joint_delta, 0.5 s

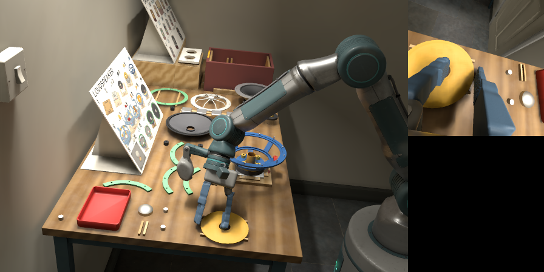R joints -17 30 105 54 50 51, 525 314 23, -5 63 -78, 96 26 14, 53. Torso joints 15. Base. Camera 185 1121 762, 35 -80 -49, -90 -44 8

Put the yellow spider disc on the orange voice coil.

R500498505501499498493 B500500500
